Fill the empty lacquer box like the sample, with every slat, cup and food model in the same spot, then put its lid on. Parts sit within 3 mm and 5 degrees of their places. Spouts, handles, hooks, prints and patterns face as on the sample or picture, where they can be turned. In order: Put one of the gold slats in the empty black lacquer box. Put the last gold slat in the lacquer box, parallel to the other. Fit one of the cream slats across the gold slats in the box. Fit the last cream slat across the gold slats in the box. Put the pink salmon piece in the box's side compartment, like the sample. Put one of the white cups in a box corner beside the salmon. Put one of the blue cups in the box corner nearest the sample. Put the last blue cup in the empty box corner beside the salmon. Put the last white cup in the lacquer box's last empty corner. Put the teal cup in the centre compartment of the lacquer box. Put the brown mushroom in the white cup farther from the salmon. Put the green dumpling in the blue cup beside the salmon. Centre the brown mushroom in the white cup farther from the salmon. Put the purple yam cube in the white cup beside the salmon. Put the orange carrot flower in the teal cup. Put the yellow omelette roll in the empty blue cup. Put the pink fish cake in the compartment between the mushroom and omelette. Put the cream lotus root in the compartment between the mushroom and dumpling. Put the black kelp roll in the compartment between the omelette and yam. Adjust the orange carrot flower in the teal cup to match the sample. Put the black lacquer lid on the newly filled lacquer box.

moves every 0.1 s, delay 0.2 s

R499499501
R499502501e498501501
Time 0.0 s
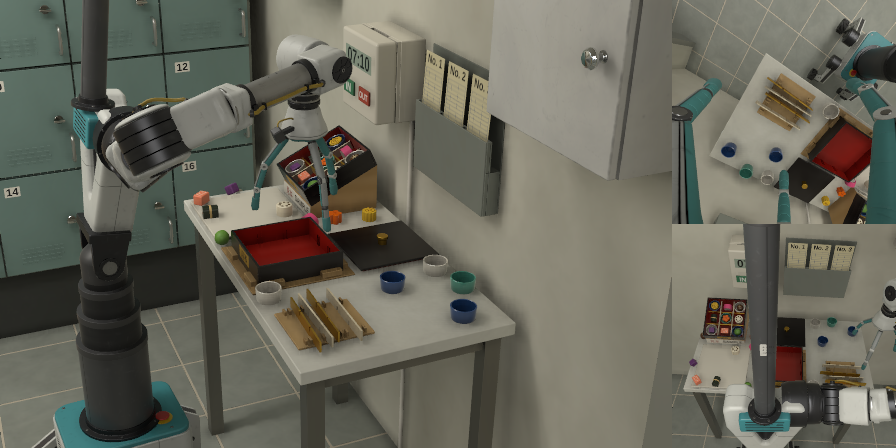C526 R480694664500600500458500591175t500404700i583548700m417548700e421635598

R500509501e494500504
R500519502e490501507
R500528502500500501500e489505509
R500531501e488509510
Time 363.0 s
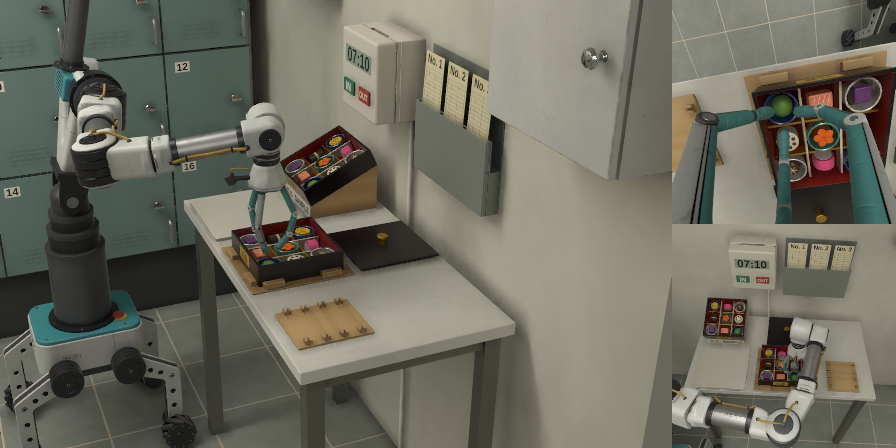C526 R458748730500600500534500594031t500478700i519511700m481511700e371687710

hold
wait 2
R499502500
R499507500
R499510500e501504500
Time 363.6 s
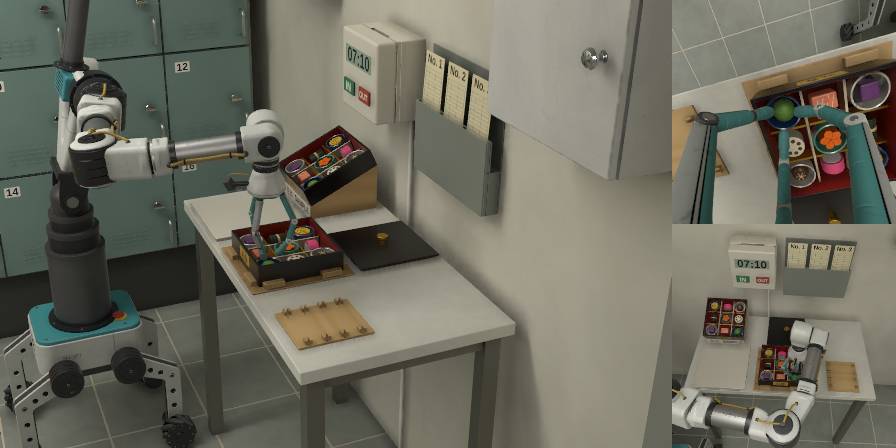C526 R457751730500600500539500592031t500478700i519511700m481511700e370686710

R499511500499501499500
R499509501
R499507501
R499504501500500500500
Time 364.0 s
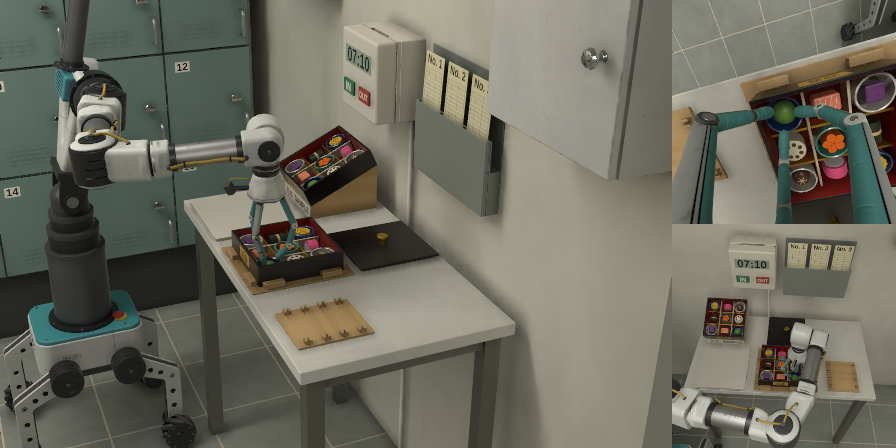C526 R458755729500600500539500592031t500478700i519511700m481511700e369687710

R499501500
R500499499
hold
R500499499
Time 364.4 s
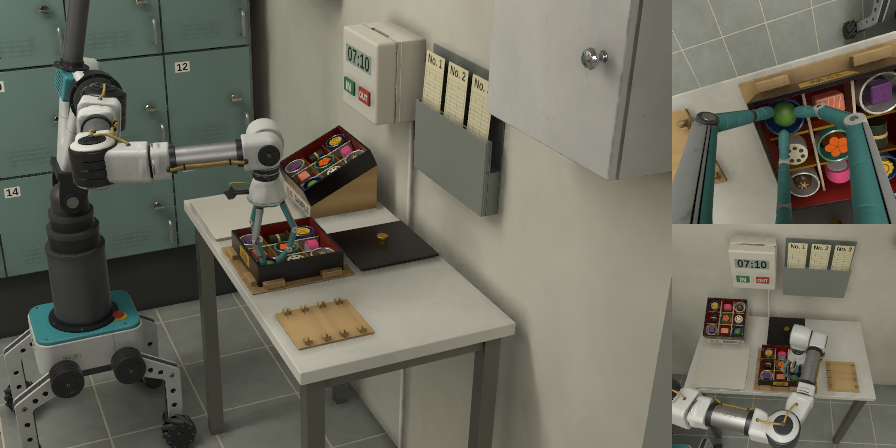C526 R458756729500600500540500592030t500478700i519511700m481511700e369687710

R499499499
hold
Rm499500500
R499496500
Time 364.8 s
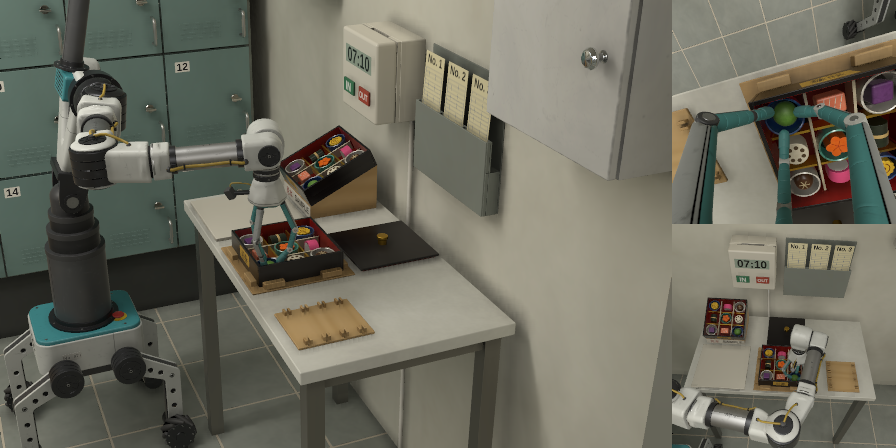C526 R458756729500600500539500592030t500479699i519511700m482511700e369687710

R499492501
R499488501
R498486502
R498486501
R499488501
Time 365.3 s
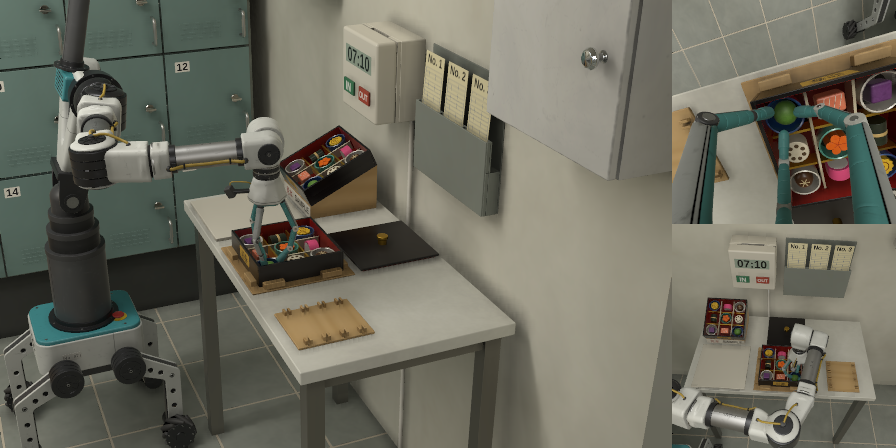C526 R458754729500600500539500592031t500478700i519511700m481511700e369687710

R499491501
hold
hold
hold
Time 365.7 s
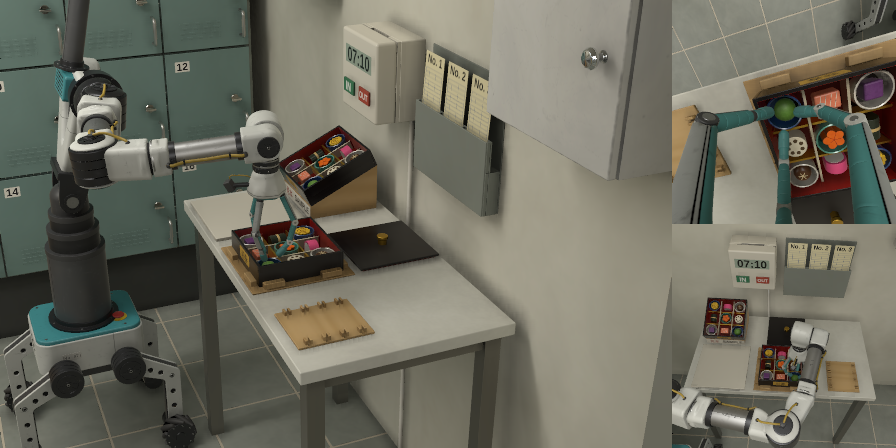C526 R458751729500600500539500592031t500478700i519511700m481511700e370687710

hold
R499494501
R500488501
R505481504500499500500
R512476508500496500500
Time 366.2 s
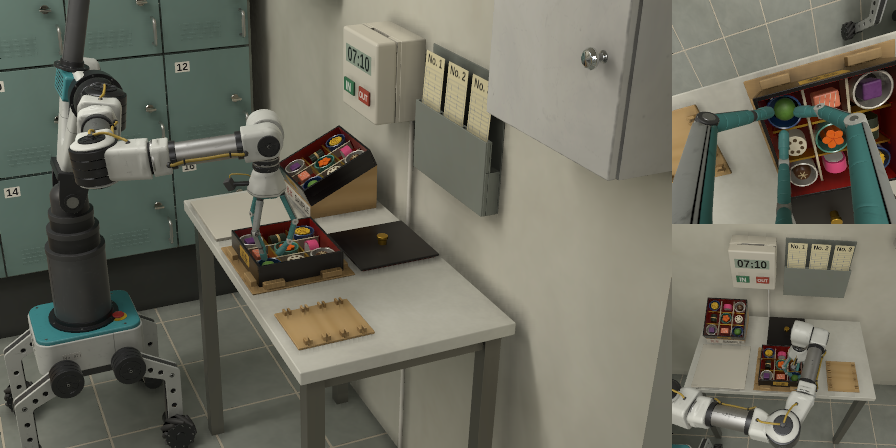C526 R458751729500600500539500592031t500478700i519511700m481511700e370687710

R524477516500486500500
R536480523500475500500
R544487528500465500500
R548493530499460500500
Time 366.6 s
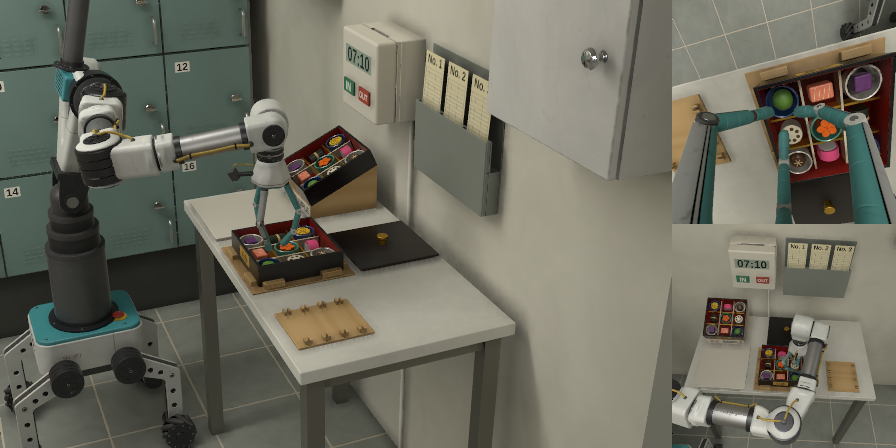C526 R461745731500600500535500594031t500478700i519511700m481511700e374687711

R548497531499458500500
R548499531500457499500
R548500531500457499500
R548500531500457499500
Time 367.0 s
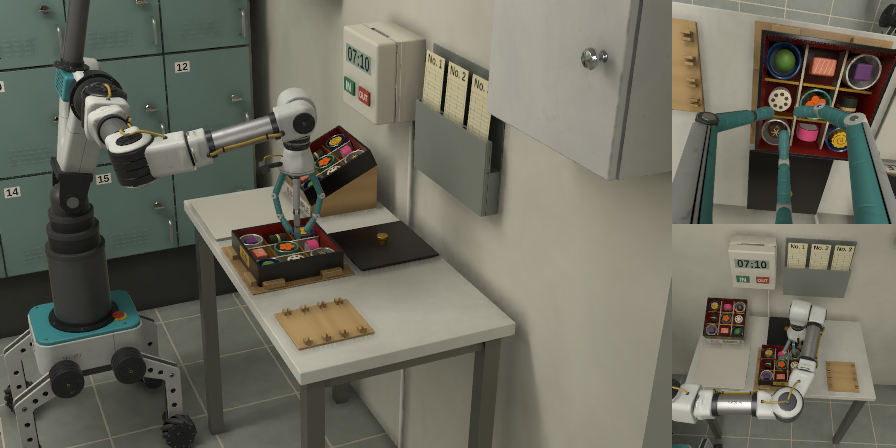C526 R476742739500600500495500600031t500478700i519511700m481511700e391688716

R548501531500456500500e551502533
R548501531499456500500e549501536
R548500530499456499500
R547500530500457499500
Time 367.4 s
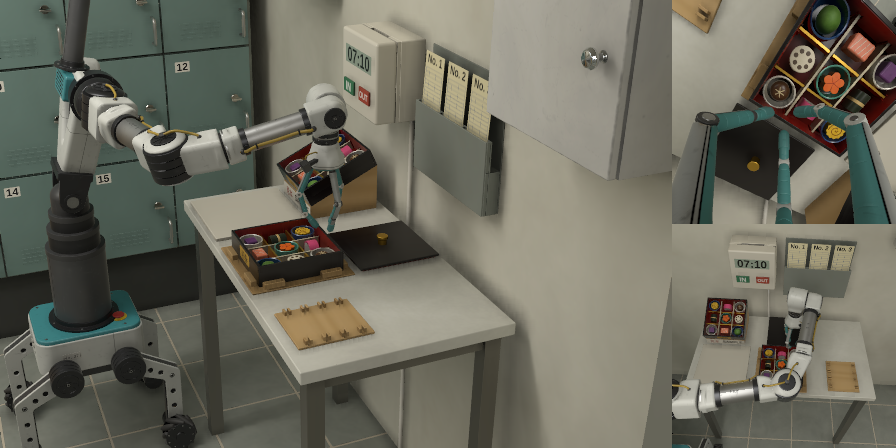C526 R492743749500600501450499587031t500478700i519511700m481511700e408690725

R547501530500457499500
R547503530500457499500
R547506530500460499500
R544510529500466499500
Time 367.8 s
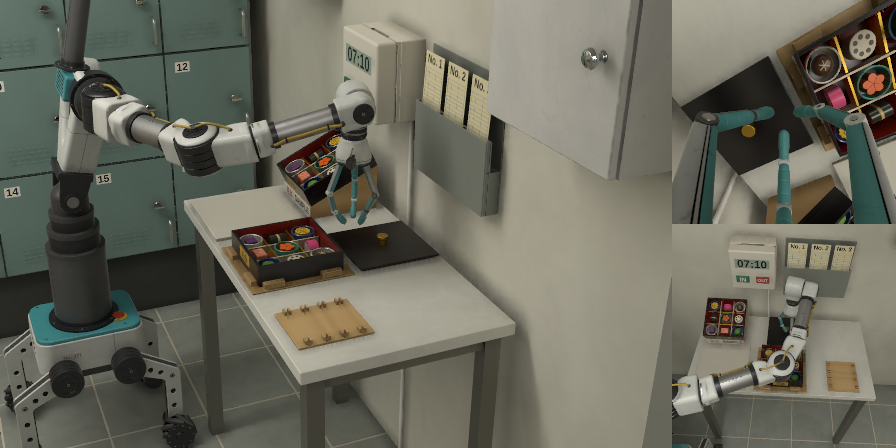C526 R508743758499600500416499554031t500478700i519511700m481511700e423690737

R533514522499477499500
R519515514499487499500
R507512506
hold
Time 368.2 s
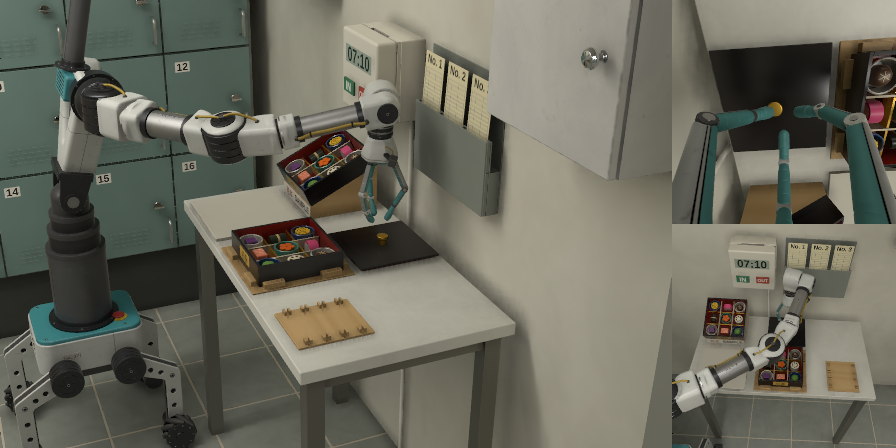C526 R523747767499600501402499517031t500478700i519511700m481511700e435689753

hold
R499499501500500499500
R498498500
hold
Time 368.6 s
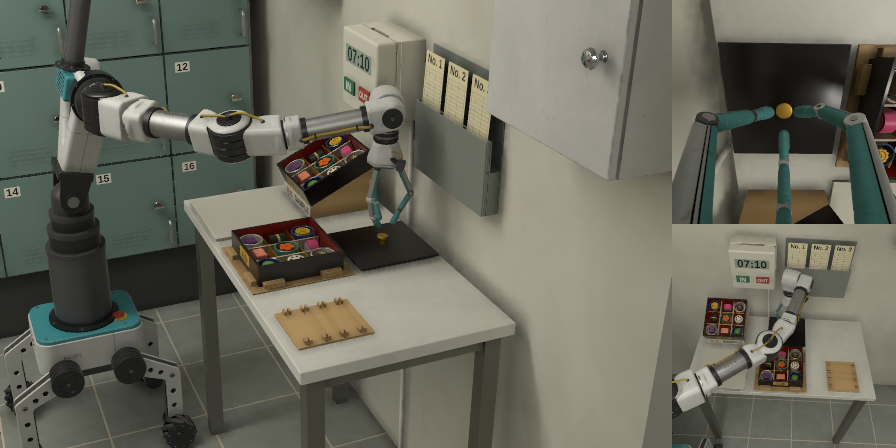C526 R525750769500600500401500513031t500478700i519511700m481511700e436690755

hold
R498502501t500497500i502502500m498501500
R498505501t500492500i506504500m494504500
R497509501
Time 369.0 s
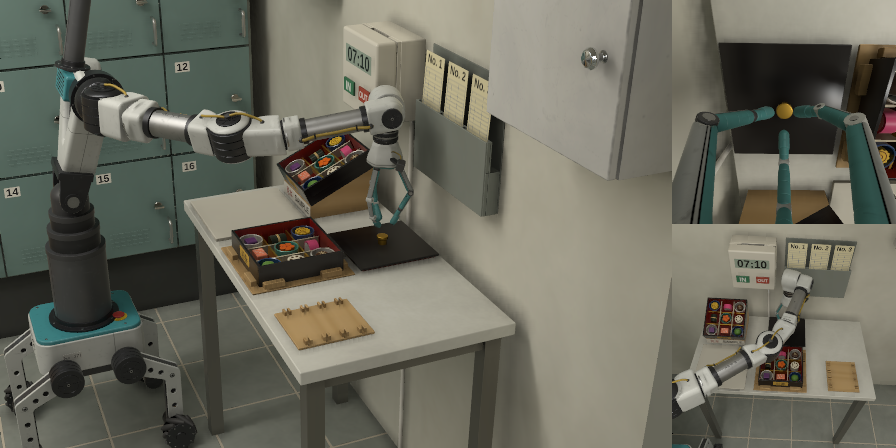C526 R525750768500600500401500513031t500478700i519511700m481511700e436690755

R497511501500501500500
R497512501
R498512502m499500500
R498512502
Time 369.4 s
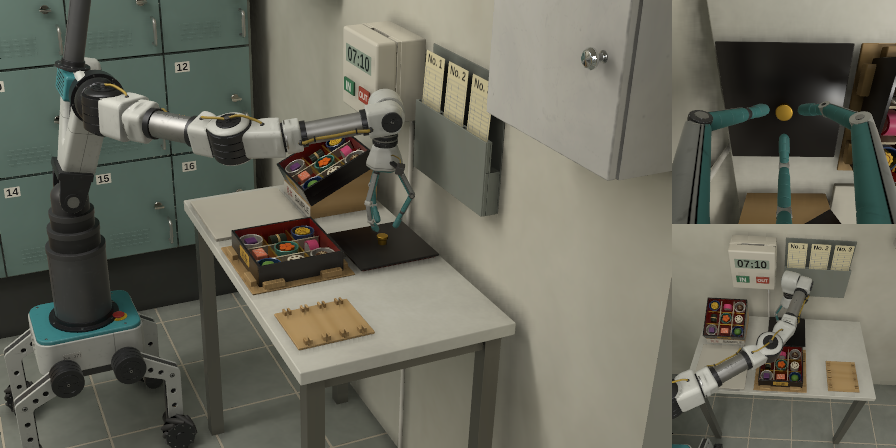C526 R525753768500600500401500513045t500470700i525514700m475515700e436692754

R498513501500501500500
R498512501
R498512501
R498511501
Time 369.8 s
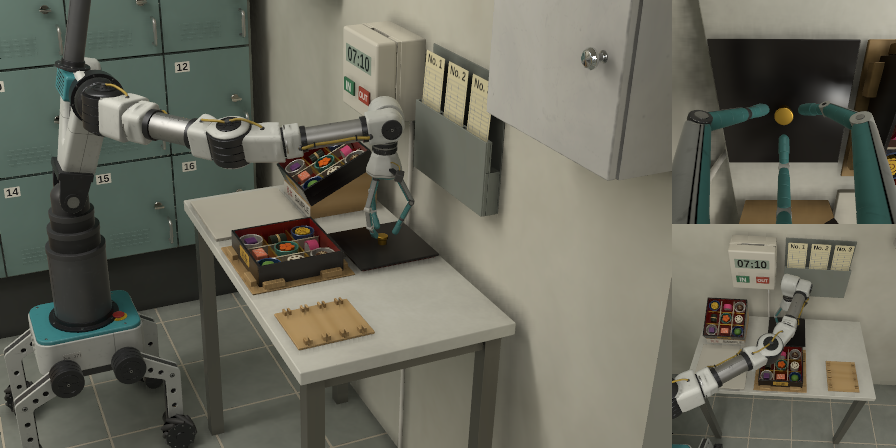C526 R525757769500600500401500514046t500470700i525514700m474515700e436693754

R498509501
R498506501
hold
hold
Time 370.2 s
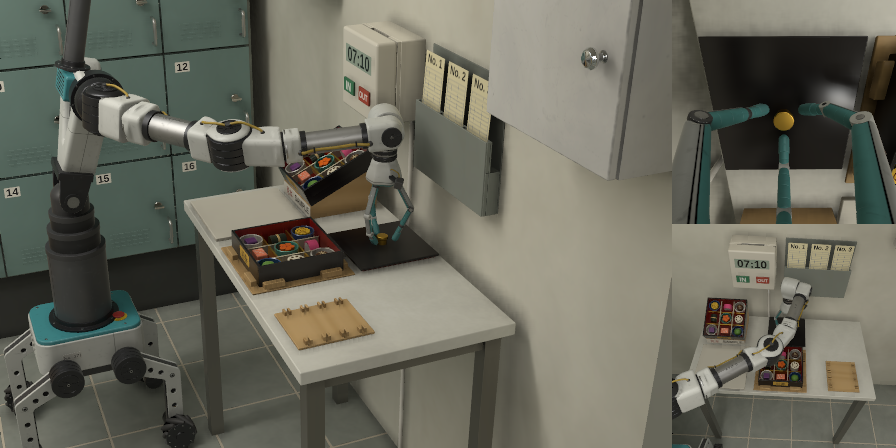C526 R525762769500600500401500514046t500470700i525514700m474515700e435695754

hold
hold
Rt500505500i495497500m505497500
hold
Rt500505500i495497500m505497500
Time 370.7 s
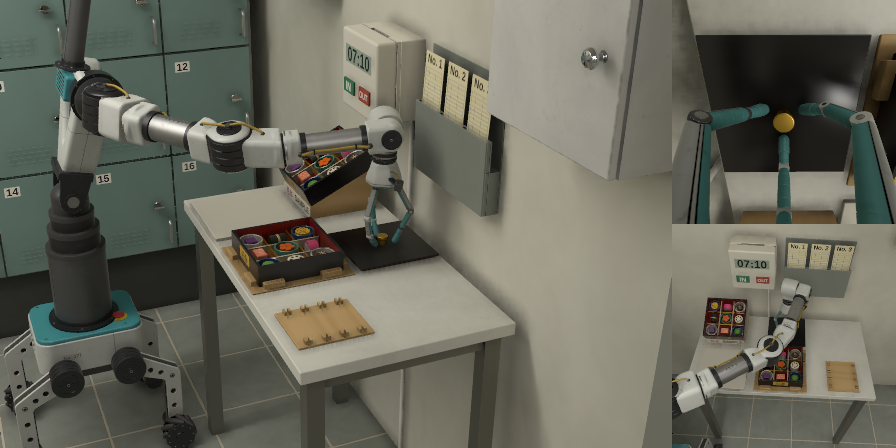C526 R525762769500600500401500514045t500470700i525514700m475515700e435695754

Rt500505500i495497500m505497500
Rt500505500i495497500m505497500
Rt500505500i495497500m505497500
Rt500505500i495497500m505497500
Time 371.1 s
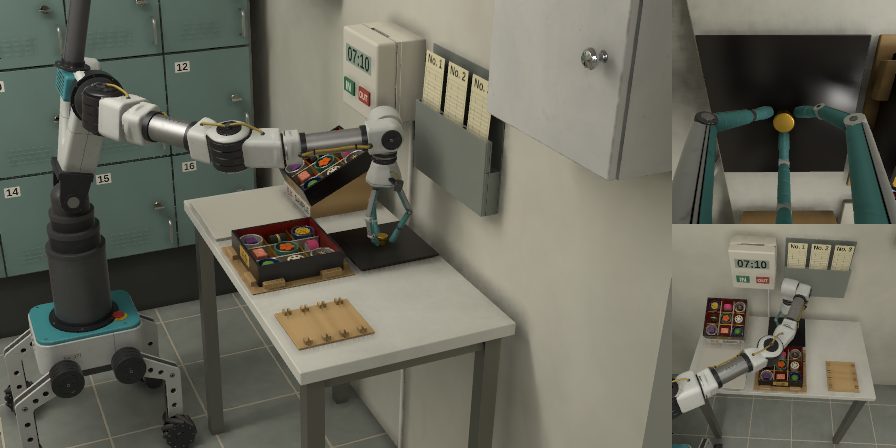C526 R525763769500600500401500514029t500478700i518510700m482510700e435695754

Rt500505500i495497500m505497500
Rt500501500i499499500m505497500
Rt500512496i484491494m515491494
Rt500524490i469482484m530483485
Rt500534484i457476474m541477475
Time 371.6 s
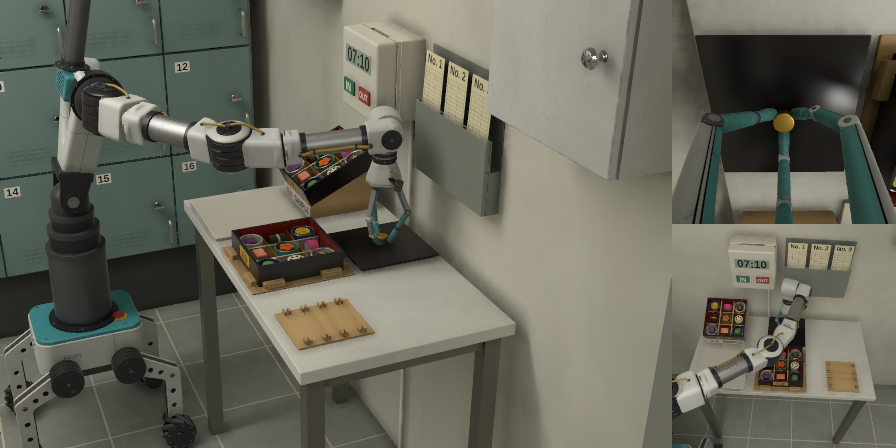C526 R524763769500600500401500514019t500483700i514508700m487508700e435695754

R498494501i459476475m540477476
R498490501t500531486i459476476
R497480500m539476477
R494467499
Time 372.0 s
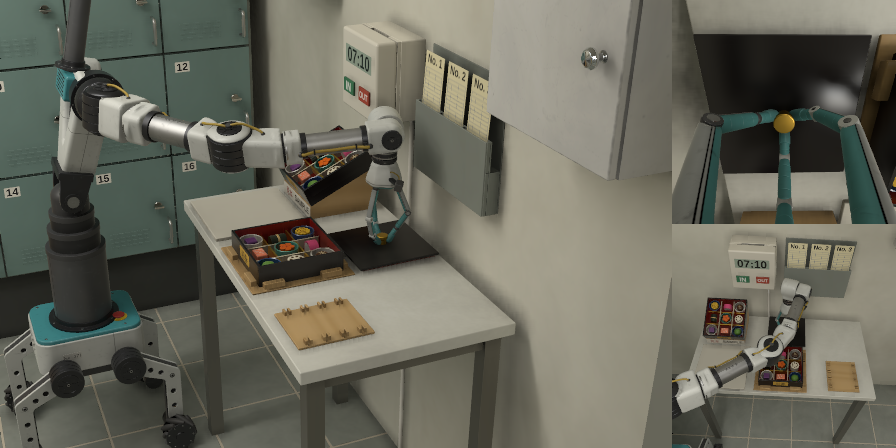C526 R524762769499600500401499514015t500486698i512507699m489508699e435695754

R486456496
R474450493
R460452489
R448461485
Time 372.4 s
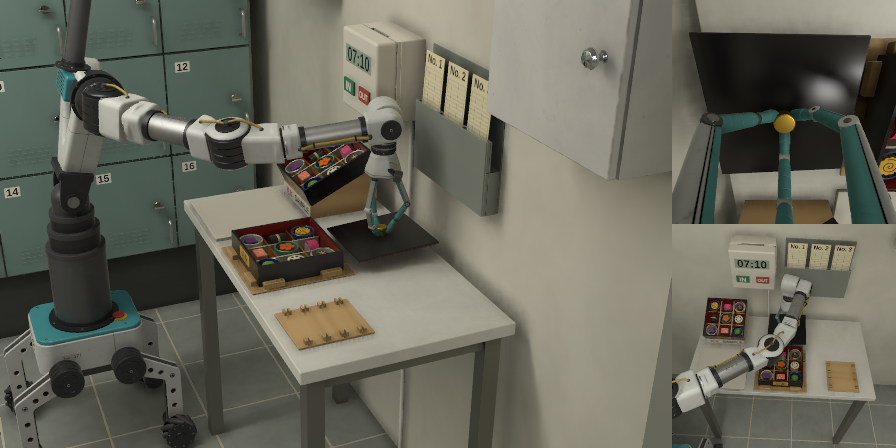C526 R523753768500600500401500514015t500486698i512507699m489507699e433691750

R439472482
R435483480
R432489480
R432493480
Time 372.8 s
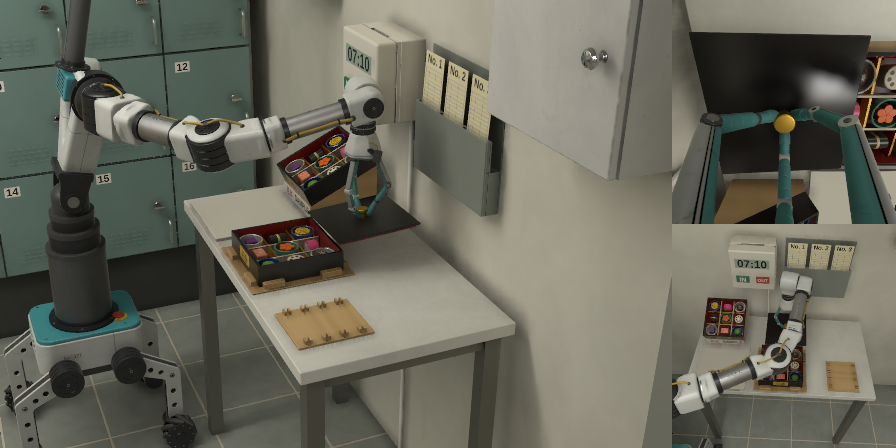C526 R507741763501600500401501514015t500486698i512508699m489507699e421690735

R431495479
R431497479
R434501481t500529488m539475476
R441506483
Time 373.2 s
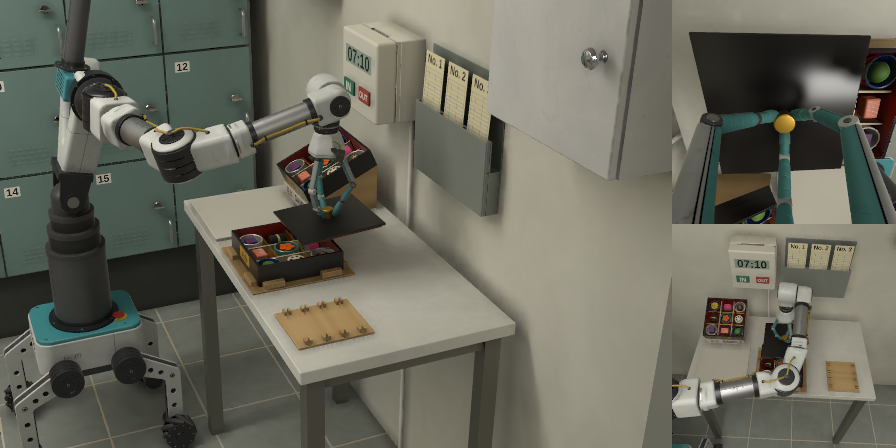C526 R489740757501600499401501514015t500486698i512508699m489507699e407690725

R455512488e457499480
R472515493
R486513497
hold
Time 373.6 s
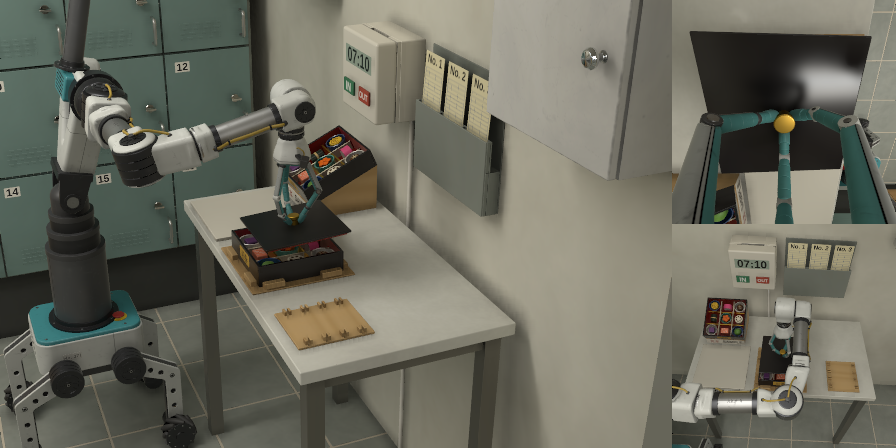C526 R468742751501600499401501514015t500486698i512507699m489507699e387688715

hold
hold
hold
R499498501
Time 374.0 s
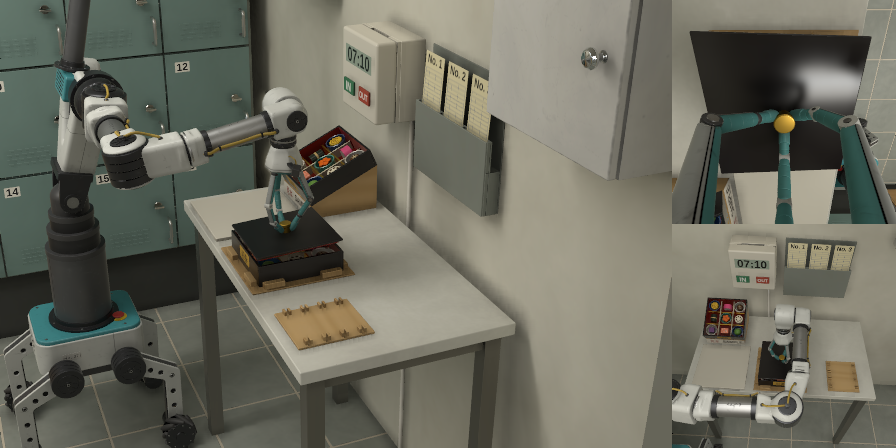C526 R466746751500600500401500514015t500486698i512507699m489507699e386689714

hold
R500499501500499501500
R500501501500499503500
R501504501500498505500
R501505502500498505500
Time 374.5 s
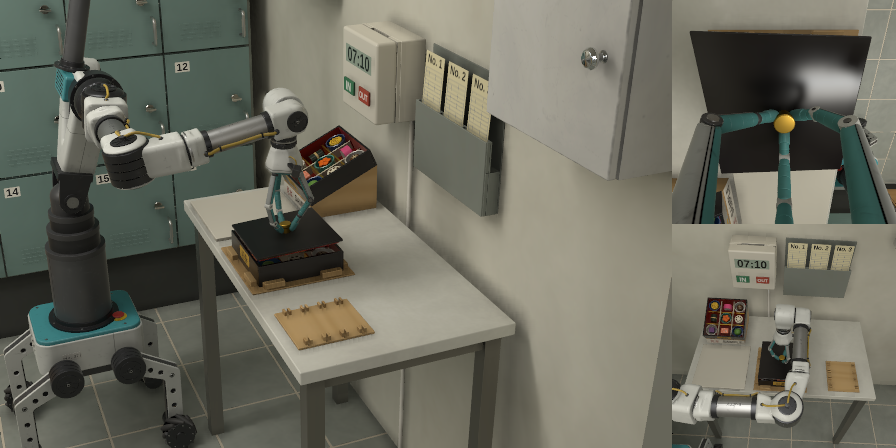C526 R466746751499600500401499514015t500486698i512507699m489507699e386689714

R501506502500499504500
R500505501
R499505501500500501500
R499504501
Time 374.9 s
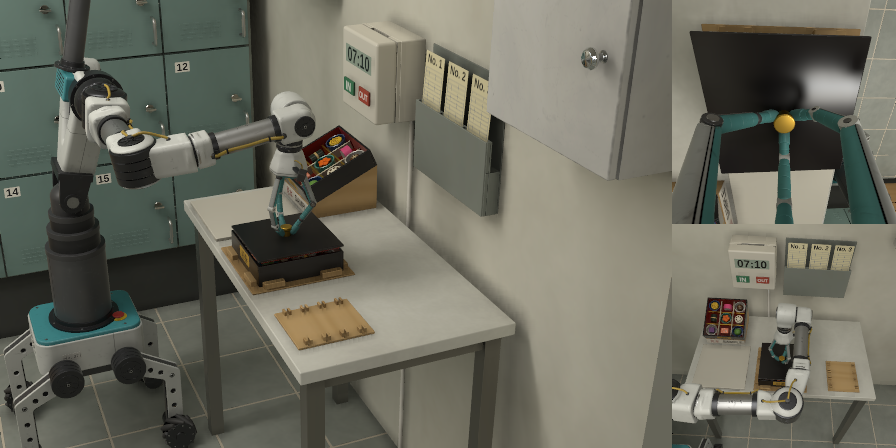C526 R467748751494600500401494513015t500486698i512507699m489507699e390689715

R499503501
hold
Ri459475475m540476475
hold
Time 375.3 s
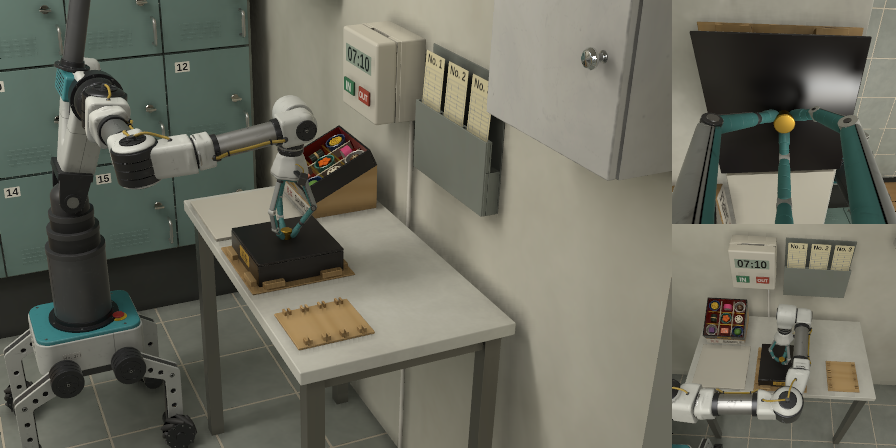C526 R467750751493600500401493512015t500486698i512507699m489507699e390689716

hold
R498499501t500515495i478486490m521487490
Rt500499500i500500501m500500501
Ri501500500m499500500
Rt500499500i501501500m499501500
R499500500t500499499i501501499m499501499
R499499500t500498500i501501500m498501500
Rt500491501i508504500m492504500
hold
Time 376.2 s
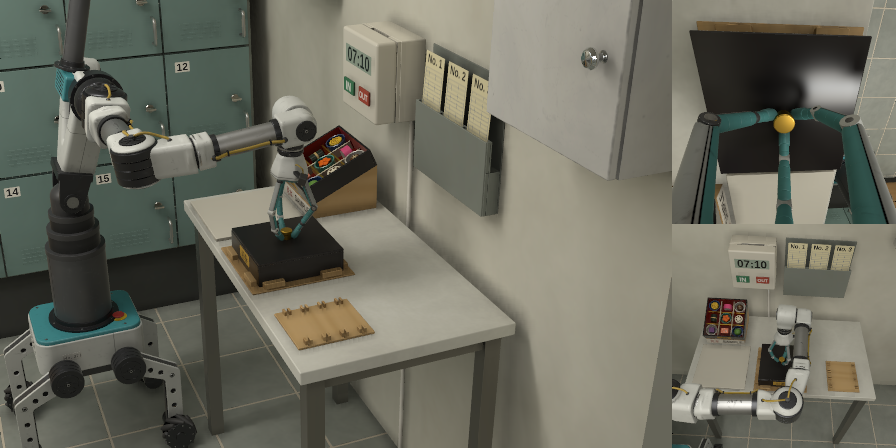C526 R467750751493600500401494512021t500483698i514509700m486508699e390689715

hold
Rt500496501
Rt500496502
hold
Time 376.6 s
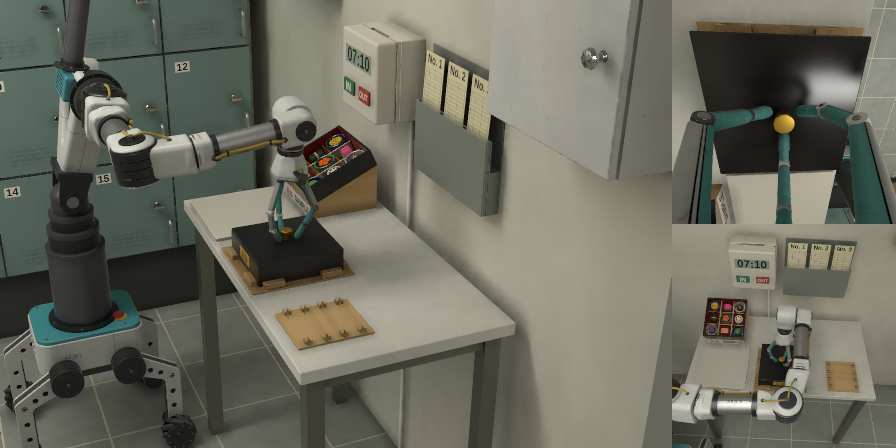C526 R467750751494600500401494512037t500475698i522513700m479512699e390689715

Rt500496502
Rt500496501
Rt500495501
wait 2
R499496501t500489501i505503500m495503500
R499489500t500482500i509505500m490506500
R496477500t500477499i513507500m486508500
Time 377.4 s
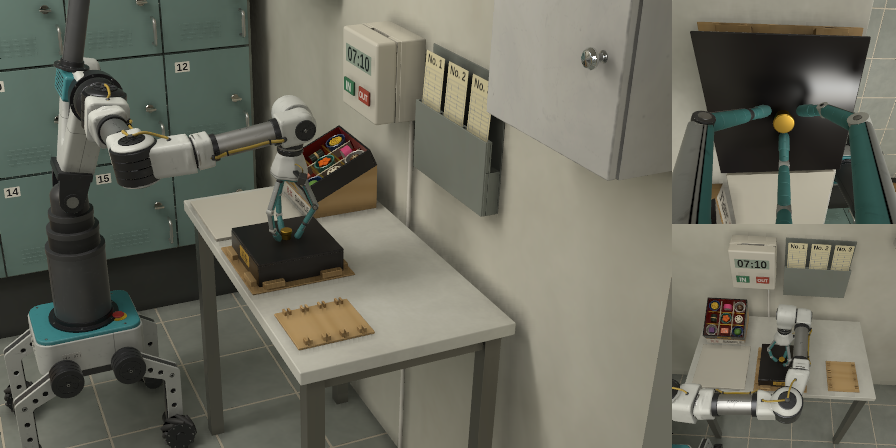C526 R467750751494600500401494512039t500473700i522513700m478513699e389689715

R492464498t500484499i514508500m485508500
R481453494500500498500t500489500i515509500m485509500
R470447489500500496500t500490500i515509500m485509500
R462448486500500495500t500492500i513507500m488507500
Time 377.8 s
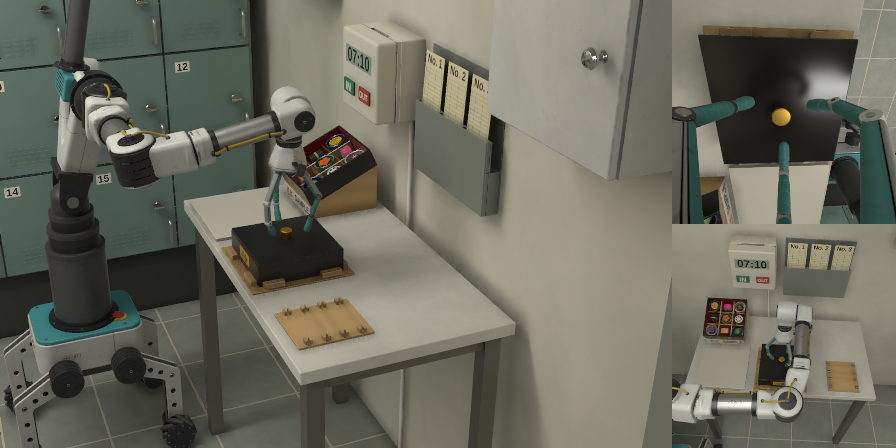C526 R466743750494600500401494512081t500448699i538522700m461522700e390689715

R460454485500500495500
R467465488
R475475491e477493494
R485485495
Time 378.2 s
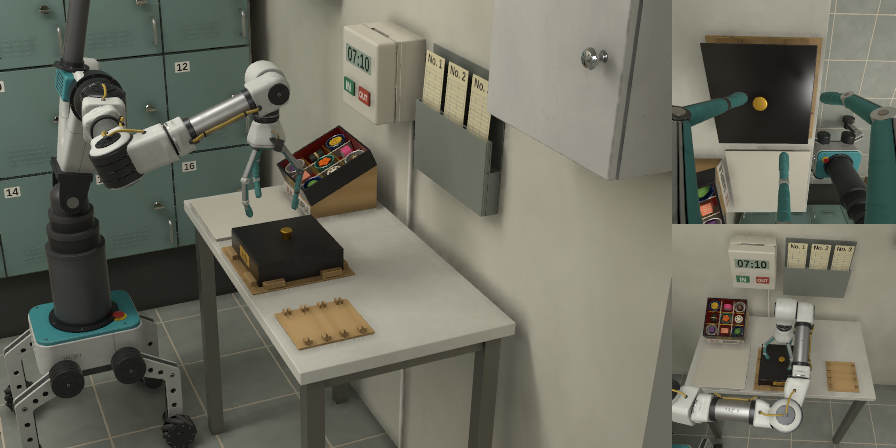C526 R454726746500600500401500512109t500439699i553530700m447530700e378687712

R492492498500500500500
hold
hold
hold
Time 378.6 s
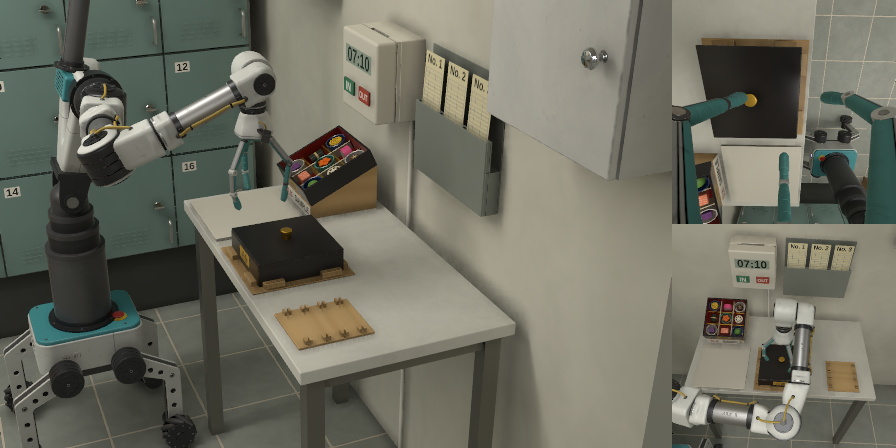C526 R451723744500600500401500512109t500439699i553530700m447530700e375686711

hold
hold
hold
hold
